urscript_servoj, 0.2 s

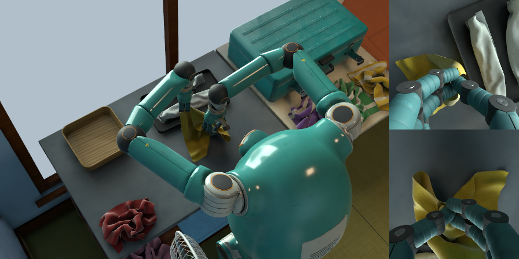R joints 91 32 -80 106 83 -81 0, 374 16 883, 1 3 -100, -4 100 3, 0, tips 0 -8 144, 12 -1 146, -12 2 145. L joints 88 46 -65 98 -96 91 43, 481 84 963, 8 -3 -100, 88 -46 9, 0, tips 0 5 146, 12 -3 147, -12 -4 147. Torso joints 475. Base. Camera -393 620 2466, 43 -29 -85, -53 -85 2
servoj([1.5966, 0.5628, -1.3998, 1.8442, 1.4479, -1.4143, 0.0013]) # right
rq_move(255) # right
set_thumb([0.000, -0.008, 0.144]) # right
set_index([0.012, -0.001, 0.146]) # right
set_middle([-0.012, 0.002, 0.145]) # right
servoj([1.5347, 0.7982, -1.1274, 1.7180, -1.6715, 1.5960, 0.7454]) # left
rq_move(255) # left
set_thumb([0.000, 0.005, 0.146]) # left
set_index([0.012, -0.003, 0.147]) # left
set_middle([-0.012, -0.004, 0.147]) # left
set_torso([0.475])
set_base([0.000, 0.000, 0.0000])

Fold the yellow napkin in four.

servoj([1.6204, 0.6219, -1.3865, 1.8938, 1.4943, -1.4305, -0.1545]) # right
set_thumb([0.000, 0.015, 0.131]) # right
set_index([0.012, -0.020, 0.135]) # right
set_middle([-0.012, -0.015, 0.136]) # right
servoj([1.5411, 0.8118, -1.1148, 1.7377, -1.6496, 1.6140, 0.8065]) # left
set_thumb([0.000, -0.022, 0.129]) # left
set_index([0.012, 0.018, 0.135]) # left
set_middle([-0.012, 0.019, 0.135]) # left
set_base([0.000, 0.000, 0.0001])
